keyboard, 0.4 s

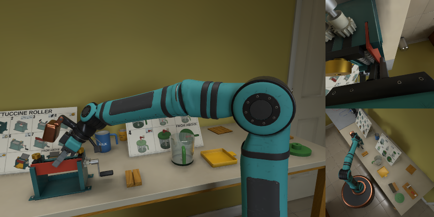R -402 345 660, -67 72 -17, 25 1 -97, 3. Base. Camera 472, -1 23 97, 100 3 0

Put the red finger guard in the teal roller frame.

> d1 x3
